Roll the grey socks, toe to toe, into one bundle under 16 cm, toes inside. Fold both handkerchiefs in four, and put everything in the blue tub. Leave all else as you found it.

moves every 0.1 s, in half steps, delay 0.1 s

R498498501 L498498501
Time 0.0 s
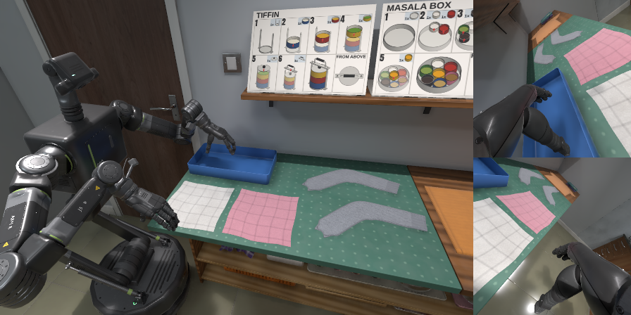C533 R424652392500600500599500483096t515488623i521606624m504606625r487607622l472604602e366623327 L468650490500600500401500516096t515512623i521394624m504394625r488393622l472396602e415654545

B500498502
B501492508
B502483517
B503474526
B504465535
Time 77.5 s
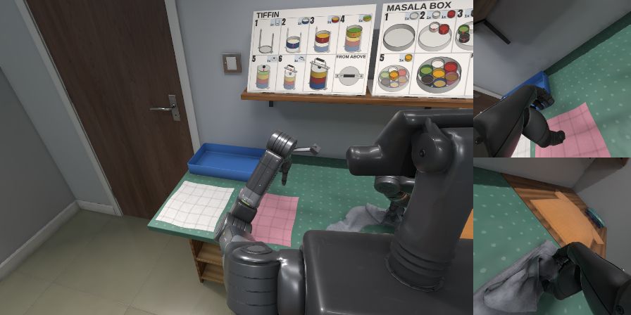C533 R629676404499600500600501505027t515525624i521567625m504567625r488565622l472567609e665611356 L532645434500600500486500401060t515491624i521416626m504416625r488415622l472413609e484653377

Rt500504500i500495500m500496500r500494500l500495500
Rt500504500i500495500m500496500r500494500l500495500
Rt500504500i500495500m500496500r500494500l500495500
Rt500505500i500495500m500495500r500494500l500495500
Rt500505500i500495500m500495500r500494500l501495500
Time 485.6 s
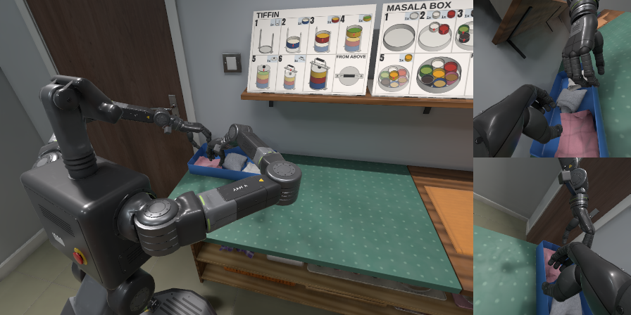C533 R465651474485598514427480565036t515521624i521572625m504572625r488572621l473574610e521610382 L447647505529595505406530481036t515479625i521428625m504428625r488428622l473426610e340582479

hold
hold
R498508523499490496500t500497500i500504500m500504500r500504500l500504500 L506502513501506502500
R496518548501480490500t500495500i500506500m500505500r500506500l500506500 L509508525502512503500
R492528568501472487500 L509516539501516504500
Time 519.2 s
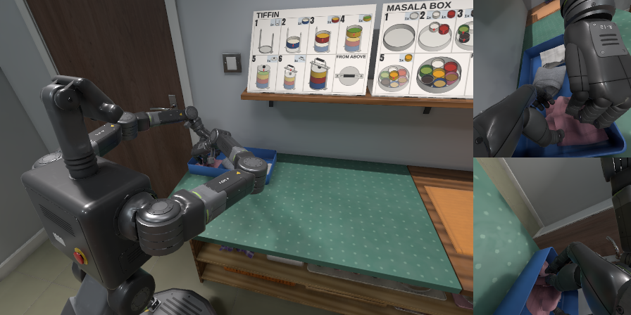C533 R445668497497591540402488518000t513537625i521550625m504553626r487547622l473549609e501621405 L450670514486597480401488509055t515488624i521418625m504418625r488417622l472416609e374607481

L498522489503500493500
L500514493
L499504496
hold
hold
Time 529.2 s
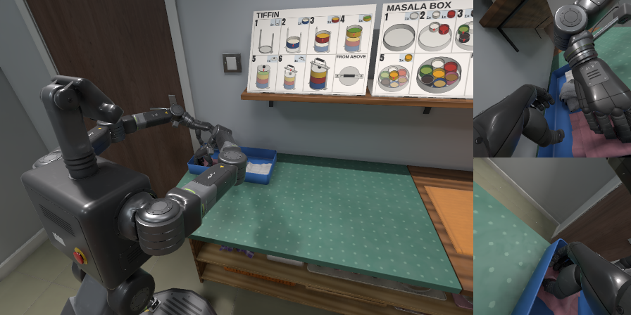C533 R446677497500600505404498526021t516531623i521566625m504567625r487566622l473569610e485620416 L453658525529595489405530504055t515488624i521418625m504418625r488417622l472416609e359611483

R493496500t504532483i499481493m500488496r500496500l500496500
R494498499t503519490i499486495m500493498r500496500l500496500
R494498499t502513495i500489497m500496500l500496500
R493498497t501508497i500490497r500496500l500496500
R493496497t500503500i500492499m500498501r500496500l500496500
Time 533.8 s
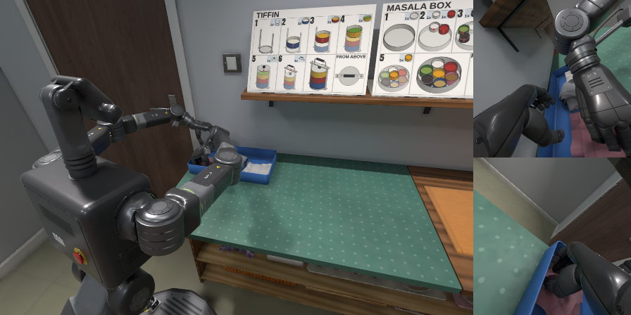C533 R443678498498600504404497529020t515530624i521565626m504565625r487565622l473567609e481621417 L453658525529595489405530504055t515488624i521418625m504418625r488417622l472416609e359611483

R506502494t500483500i500510500m500510500
R508502494t500486500i500508500
R510502493t501490500m500503500
R508502494
R508502494i501502500
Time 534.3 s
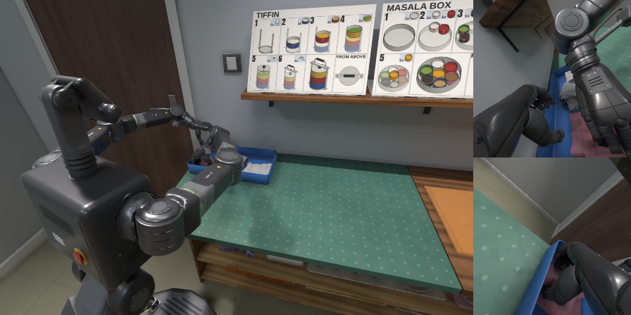C533 R444678497499600503404498529048t514514623i521577625m504576625r487576622l473578609e482621417 L453658525529595489405530504055t515488624i521418625m504418625r488417622l472416609e359611483

R508504494t501505501i500498500m500499500r500495500l500495500
R510504493t501515499i500493499m500496499
R508504494t502524497i500488498m500494499
R505504497500500500500t502525495i500488498m500494499r500497500l500497500
Rt501512498i500493499m500495500r500496500l500496500
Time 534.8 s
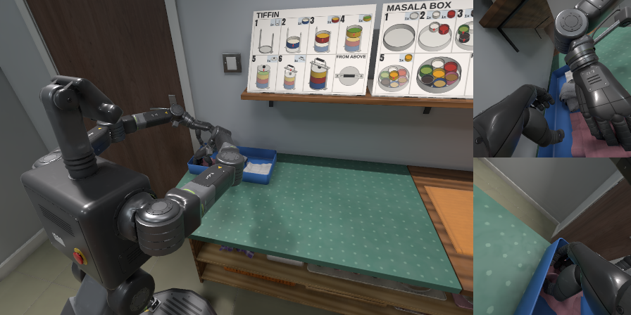C533 R446679497499600503404499529025t516530622i521569624m504572624r487572622l473574609e483621416 L453658525529595489405530504055t515488624i521418625m504418625r488417622l472416609e359611483

Rt500501500i500497500m500496500r500494500l500494500
Rt499495502m500497500r500494500l500494500
R504500495t499494502i500500501r500495500l500495500
Rt499494502i500501501m500499501
Rt499494502r500498500l500498500
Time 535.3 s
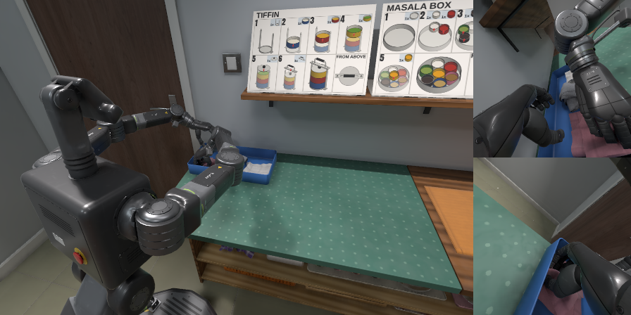C533 R445679497499600503404498528016t516534622i521565624m504567624r487564622l472566609e483622417 L453658525529595489405530504055t515488624i521418625m504418625r488417622l472416609e359611483

Rm500499501r500498500l500498500
hold
Rt500496501m500499500r500498500l500498500
hold
R501498497t500494501i500502501m500501500r500501500l500501501
R502500496t500488502i500509501m500508501r500511501l499511502
R502502496t500481502i500516501m500516501r500521500l500518501
Rt500481501i500517500m500517500r500517500l499517500
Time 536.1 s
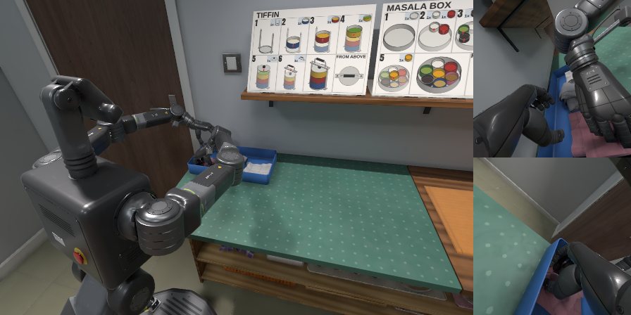C533 R445678497499600503404498528029t515527624i521570625m504570626r487567622l472570611e483621417 L453658525529595489405530504055t515488624i521418625m504418625r488417622l472416609e359611483

Rt500482500i500513499m500514499r500512499l501513498
Rt500485499i500505499r500506499
Rt500488499i500501500m500501500l501504499
Rr500502500
R502502496
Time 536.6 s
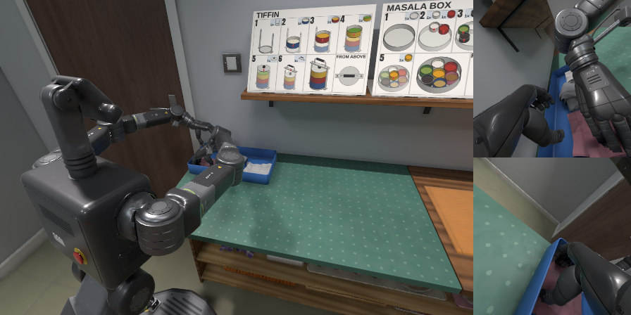C533 R446678497500600503404499528063t515507624i521584625m504585625r487584621l473587609e483621416 L453658525529595489405530504055t515488624i521418625m504418625r488417622l472416609e359611483

R504502495i500501500
R507500496t501504501i500497500m500499500r500496500l500495500
R508500494t501513501i500494500m500497500r500494500l500494500
Rt501521499i500490499m500495499
R506502494m500495499r500495500l500497500
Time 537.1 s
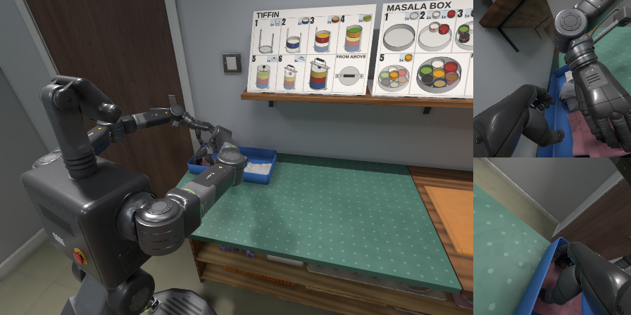C533 R447678497500600503404499529055t515511624i521579625m504583625r487580622l473582609e484621416 L453658525529595489405530504055t515488624i521418625m504418625r488417622l472416609e359611483

R504502495t501510499i500494500m500494500r500494500l500494500
R504502495i500496500m500494500r500492500l500492500
R502500496t500499500r500493500l500493500
Rt500498501i500498500m500496500r500494500l500494500
R502502496
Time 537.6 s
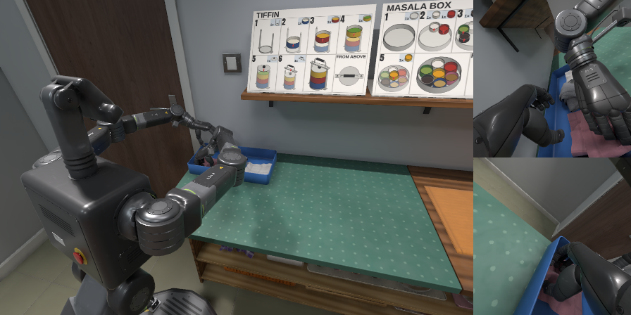C533 R447678497500600503404499528034t515524623i521571625m504575625r487571622l473573609e484621416 L453658525529595489405530504055t515488624i521418625m504418625r488417622l472416609e359611483

Rt500497501r500497500
Rt500498500i500499500m500498500r500498500l500498500
R501498497r500498500l500498500
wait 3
R501500494501500497500
R501502494t500496501i500504501m500503501r500505501l499504501
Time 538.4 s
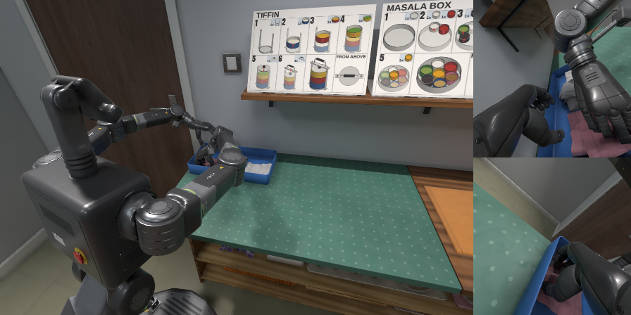C533 R447678497499600503404498529034t515522624i521570625m504572625r487566622l473568609e484621416 L453658525529595489405530504055t515488624i521418625m504418625r488417622l472416609e359611483

R502502496t500486501i500514501m500513501r500515501l499516501
R505502497499502498500t500479501i500522501m500520501r500522501l500525498
R507502496t500480500i500521500m500519500r501517500l500519497
R508502494t500483499i500517499m500515499r500515499l501509497
R508502494t500489499i501511498m500510499l500504498
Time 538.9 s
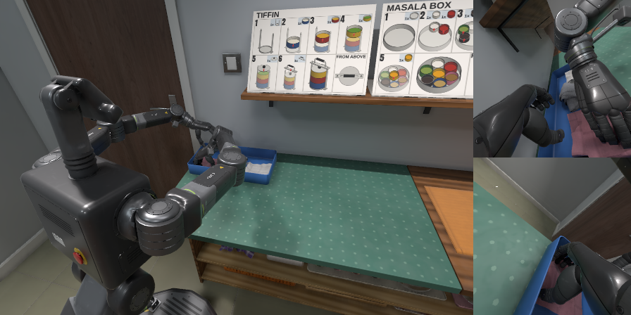C533 R448678496501600503404500529070t515504625i521589626m504589626r487586623l472591608e485621416 L453658525529595489405530504055t515488624i521418625m504418625r488417622l472416609e359611483

R507502496t500498499i501507498m500507499
R507500496t500502500
R507500496t500504500i500498500m499501500l500501500
Ri500495502m499499501
R504500495i500495501m500497501
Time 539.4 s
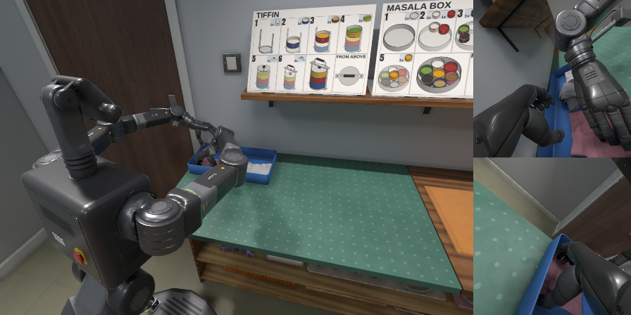C533 R450679496501600503404500529087t515498624i521600624m504600624r487595622l472596607e486622415 L453658525529595489405530504055t515488624i521418625m504418625r488417622l472416609e359611483

Ri500496501m500496501
R502500496m500496501
Ri500498501m500496501
Ri500498500m500495500
Rm500495501
hold
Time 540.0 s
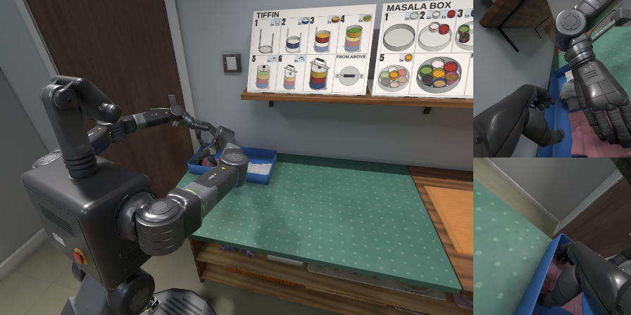C533 R450678496501600503404500529082t515499624i521595626m504597625r487595622l472596607e486622415 L453658525529595489405530504055t515488624i521418625m504418625r488417622l472416609e359611483

Ri499499500
Ri500501500
hold
R503486498
R503458498497500499500m501497500
R502424499m501499500
R502402496496500501500m500501499
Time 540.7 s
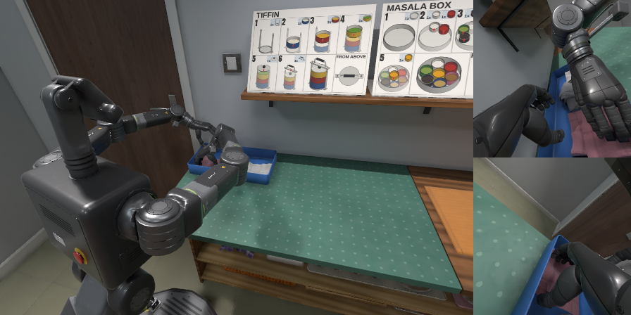C533 R450674496501600502404500529079t515499624i521594625m504592626r487595622l472596607e487620415 L453658525529595489405530504055t515488624i521418625m504418625r488417622l472416609e359611483

R511404481e523448492
R525416457497506499500m500502500
R538434434498510501500m500501500
R545450420498512501500
R544464421498512501500
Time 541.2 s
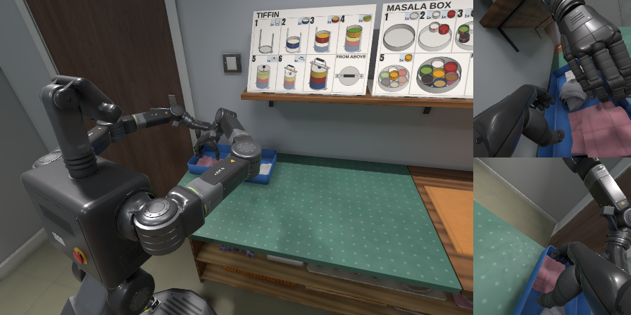C533 R455654488501600500406501533080t515499624i521594625m504594625r487595622l472596607e497610410 L453658525529595489405530504055t515488624i521418625m504418625r488417622l472416609e359611483

R540470426498512501500e568484433
R531474439498510501500
R526478449500508500500
R517486465
hold
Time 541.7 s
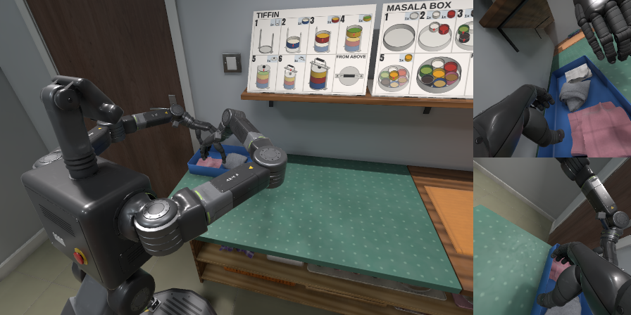C533 R463648473501600500409501541080t515499624i521594625m504594625r487595622l472596607e513606394 L453658525529595489405530504055t515488624i521418625m504418625r488417622l472416609e359611483

R501496494498500501500
R499498498
hold
hold
hold
R498500508500512500500t500508500i500494500m500494500r500495500l500497501 L488492496m500501500r500501500
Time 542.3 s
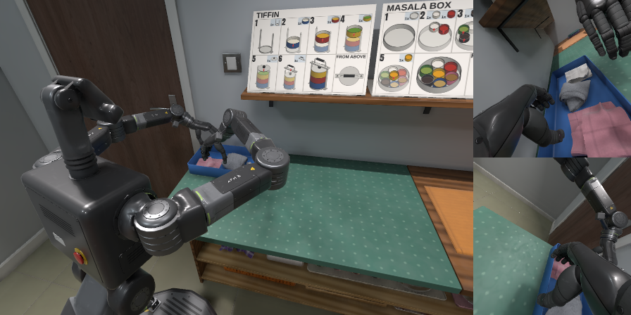C533 R464648471500600500409500541080t515499624i521594625m504594625r487595622l472596607e515606392 L453658525529595489405530504055t515488624i521418625m504418625r488417622l472416609e359611483

R496502519500524500500t500513500i500489500m500489500r500490500l501492502 L474488493
R492504527500534500500t500514500i500488500m500488500r500489500l500491502 L462482494
R489506531502538499500t500512500i500488500m500488500r500489500l500491501 L458480492
R490506533502538499500t500505500i500498500m500499500l500493500 L458478492
R493506533503540501500t501519497i500491499m500496499r500494500l500493500e490484514 L457480490
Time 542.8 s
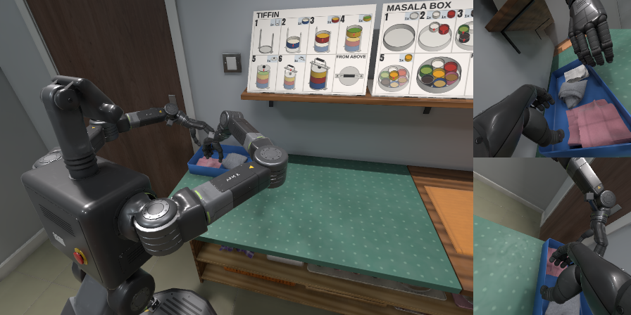C533 R463649477501600499421501561049t515515624i521579625m504579625r487581622l472584609e514605393 L446655524529595489405530504055t515488624i521418625m504419625r488418622l472416609e352610484

R493508533503540501500t500501500i500497500m500496500l500496500 L456482491
R493508533503540501500t500507499i500493499 L456482491
R490508533500538500500t499493501i500501500r500499500l500499500 L457482493
R490508533500540500500 L458484492
R490510535502540499500t500495501 L460486490
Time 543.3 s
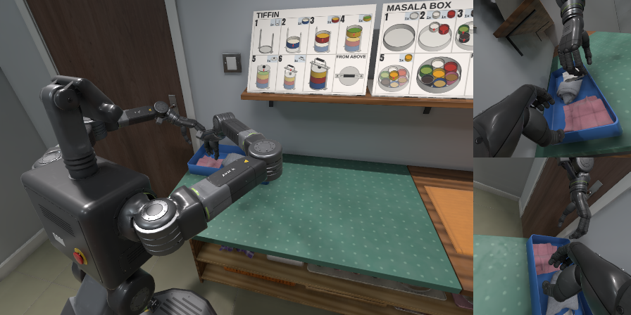C533 R461652486500600499445500584039t515521624i521574625m504576625r487577622l472579609e511602397 L436651522529595489405530504055t515488624i521418625m504419625r488418622l472416609e340607483

R490510535502540499500e473482528 L463488491
R489514534502540499500e469482530 L464490493
R489514534500540500500e466486532 L463490491
R487514535501540502500 L465492490
R488516537501540502500 L463490491
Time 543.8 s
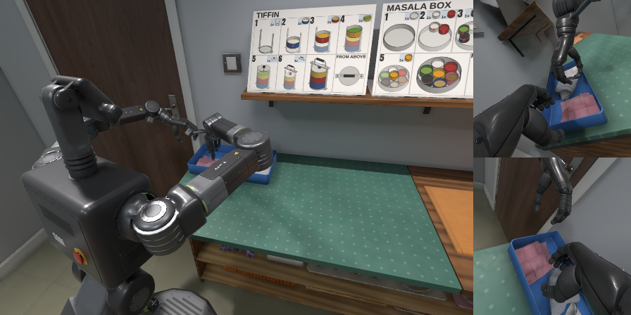C533 R458655495500600500476500597043t515518624i521576625m504575625r487577622l472578609e505598403 L426649521529595489405530504055t515488624i521418625m504419625r488418622l472416609e331606481

R487524535502540499500 L463492491
R488536532502538499500 L465490490
R490552521501528502500 L471494493
R495562511502516503500e481534515 L479494494
R500560500502506503500e491534508 L489496495
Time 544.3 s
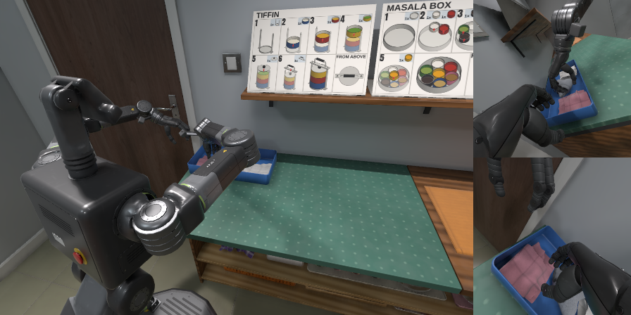C533 R455664503499600500505500600043t515518624i521576625m504575625r487577622l472578609e495600411 L418648519529595489405530504055t515488624i521418625m504419625r488418622l472416609e323606478

R502546496502502503500e497526502 L495496496
R501526494
R499510496
hold
hold
